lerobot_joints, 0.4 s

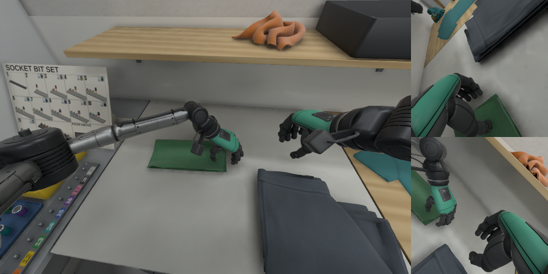R joints 49 67 -40 139 50 -71 44, 442 -151 984, 16 5 -99, 93 34 17, 32, tips 15 23 125, 21 70 125, 4 71 125, -13 71 122, -27 72 110. L joints 72 32 -79 89 84 -57 -38, 500 5 822, 8 8 -99, -5 100 7, 52, tips 15 -13 125, 21 -80 125, 4 -80 126, -12 -81 122, -27 -83 109. Torso joints 241. Base. Head 8 38. Camera 141 12 1295, 70 11 -71, 14 -99 -2
{"right_j1.pos": 49.3, "right_j2.pos": 67.1, "right_j3.pos": -40.3, "right_j4.pos": 139.4, "right_j5.pos": 49.9, "right_j6.pos": -70.9, "right_j7.pos": 44.4, "right_grip.pos": 34, "right_thumb_x.pos": 14.7, "right_thumb_y.pos": 23.1, "right_thumb_z.pos": 124.5, "right_index_x.pos": 20.7, "right_index_y.pos": 70.4, "right_index_z.pos": 125.2, "right_middle_x.pos": 4.0, "right_middle_y.pos": 70.6, "right_middle_z.pos": 125.4, "right_ring_x.pos": -12.5, "right_ring_y.pos": 70.7, "right_ring_z.pos": 121.6, "right_little_x.pos": -27.1, "right_little_y.pos": 72.3, "right_little_z.pos": 109.5, "left_j1.pos": 72.2, "left_j2.pos": 31.8, "left_j3.pos": -79.0, "left_j4.pos": 89.4, "left_j5.pos": 83.8, "left_j6.pos": -57.2, "left_j7.pos": -37.5, "left_grip.pos": 54, "left_thumb_x.pos": 15.0, "left_thumb_y.pos": -13.3, "left_thumb_z.pos": 124.6, "left_index_x.pos": 20.8, "left_index_y.pos": -79.9, "left_index_z.pos": 125.2, "left_middle_x.pos": 4.5, "left_middle_y.pos": -79.9, "left_middle_z.pos": 125.6, "left_ring_x.pos": -12.1, "left_ring_y.pos": -81.1, "left_ring_z.pos": 121.9, "left_little_x.pos": -27.3, "left_little_y.pos": -83.2, "left_little_z.pos": 109.1, "t1.pos": 241.4, "forward.pos": 0.0, "left.pos": 0.0, "turn_left.pos": 0.0, "pan.pos": 8.0, "tilt.pos": 38.0}

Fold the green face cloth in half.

{"right_j1.pos": 49.3, "right_j2.pos": 67.0, "right_j3.pos": -40.3, "right_j4.pos": 139.3, "right_j5.pos": 49.9, "right_j6.pos": -70.9, "right_j7.pos": 44.3, "right_grip.pos": 33, "right_thumb_x.pos": 14.8, "right_thumb_y.pos": 23.2, "right_thumb_z.pos": 123.7, "right_index_x.pos": 20.6, "right_index_y.pos": 69.7, "right_index_z.pos": 125.2, "right_middle_x.pos": 4.0, "right_middle_y.pos": 70.5, "right_middle_z.pos": 124.7, "right_ring_x.pos": -12.5, "right_ring_y.pos": 70.6, "right_ring_z.pos": 121.6, "right_little_x.pos": -27.1, "right_little_y.pos": 72.4, "right_little_z.pos": 109.5, "left_j1.pos": 71.5, "left_j2.pos": 31.5, "left_j3.pos": -79.1, "left_j4.pos": 88.6, "left_j5.pos": 83.6, "left_j6.pos": -56.6, "left_j7.pos": -38.2, "left_grip.pos": 54, "left_thumb_x.pos": 15.2, "left_thumb_y.pos": -12.9, "left_thumb_z.pos": 124.6, "left_index_x.pos": 20.8, "left_index_y.pos": -79.5, "left_index_z.pos": 125.4, "left_middle_x.pos": 4.5, "left_middle_y.pos": -79.9, "left_middle_z.pos": 125.6, "left_ring_x.pos": -12.1, "left_ring_y.pos": -81.6, "left_ring_z.pos": 121.8, "left_little_x.pos": -27.3, "left_little_y.pos": -83.3, "left_little_z.pos": 109.0, "t1.pos": 241.4, "forward.pos": 0.0, "left.pos": 0.0, "turn_left.pos": 0.0, "pan.pos": 8.0, "tilt.pos": 37.9}
